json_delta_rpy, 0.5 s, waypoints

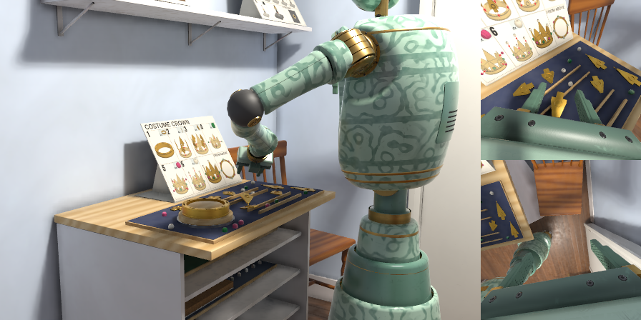R 351 -447 371, 0 0 -100, 0 -100 0, 110. L 451 95 113, 57 -55 -60, -77 -62 -15, 56. Base. Camera -443 1532 438, 54 -83 -17, -84 -54 0

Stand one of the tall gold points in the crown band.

{"right": {"position": {"x": 0.0, "y": 0.0, "z": -0.5}}, "left": {"position": {"x": 9.8, "y": -10.6, "z": -42.8}, "rotation": {"roll": 0.0, "pitch": 0.1, "yaw": 0.0}}, "base": {"forward": 0.1, "left": -0.1, "turn_left": 0.0}}
